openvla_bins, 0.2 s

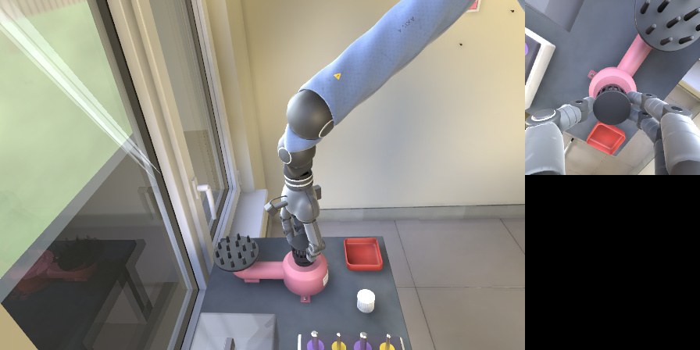R 99 166 851, 12 84 54, -39 -46 80, 48, tips 0 -38 176, 15 33 178, -15 32 178. Base. Camera 1510, -11 -84 -54

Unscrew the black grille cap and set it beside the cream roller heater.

127 115 117 130 148 141 56 128 128 128 128 128 128 128 128 128 128 128 128
